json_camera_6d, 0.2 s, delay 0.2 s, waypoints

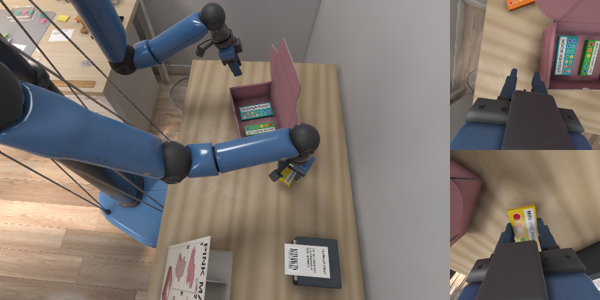R 204 65 850, 7 41 91, 81 52 -29, 48. L 44 -297 976, 36 42 84, 2 89 -45, 34. Base. Camera 1591, -5 -45 -89
{"right": {"position": [0.204, 0.065, 0.850], "rotation": [0.589, -0.754, 0.292, 0.805, 0.517, -0.290], "gripper": 0.048}, "left": {"position": [0.044, -0.297, 0.976], "rotation": [0.934, -0.174, -0.312, 0.015, 0.892, -0.451], "gripper": 0.034}, "base": [0.000, 0.000, 0.000]}

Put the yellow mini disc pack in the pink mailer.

{"right": {"position": [0.144, -0.011, 0.835], "rotation": [0.814, -0.559, 0.155, 0.575, 0.741, -0.346], "gripper": 0.044}, "left": {"position": [0.044, -0.297, 0.975], "rotation": [0.932, -0.179, -0.314, 0.019, 0.891, -0.454], "gripper": 0.034}, "base": [0.000, 0.000, 0.000]}
